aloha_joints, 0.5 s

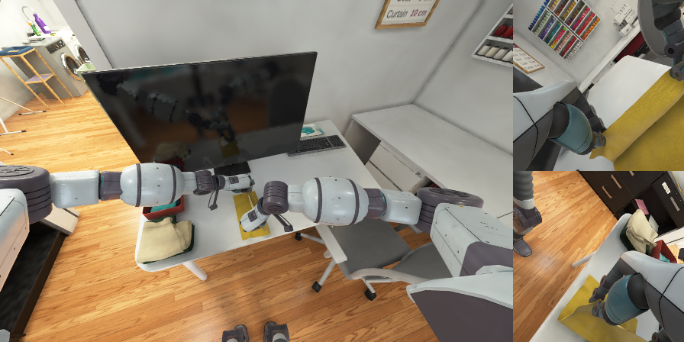R joints 55 44 -84 123 49 -63 -28, 428 -42 371, 31 -23 -92, -18 94 -30, 0, tips 19 52 153, 32 64 155, 4 59 154. L joints 77 41 -110 99 41 -1 10, 610 -8 376, 32 -30 -90, -17 92 -36, 0, tips 20 -49 154, 29 -63 155, 8 -61 155. Torso joints 569. Base. Head -5 48. Camera 104 -6 1073, 67 -6 -74, -9 -100 0
[1.340, 0.724, -1.920, 1.731, 0.716, -0.022, 0.183, 0.00, 0.020, -0.049, 0.154, 0.029, -0.063, 0.155, 0.008, -0.061, 0.155, 0.967, 0.768, -1.473, 2.141, 0.848, -1.094, -0.493, 0.00, 0.019, 0.052, 0.153, 0.032, 0.064, 0.155, 0.004, 0.059, 0.154, 0.569, 0.000, 0.000, 0.000, -0.086, 0.836]

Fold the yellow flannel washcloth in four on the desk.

[1.245, 0.771, -1.902, 1.656, 0.693, 0.207, 0.165, 0.00, 0.026, -0.086, 0.136, 0.028, -0.037, 0.143, 0.007, -0.049, 0.148, 0.977, 0.648, -1.534, 2.089, 0.758, -1.223, -0.415, 0.00, 0.025, 0.085, 0.137, 0.028, 0.038, 0.143, 0.007, 0.049, 0.148, 0.570, 0.000, 0.000, 0.000, -0.086, 0.836]
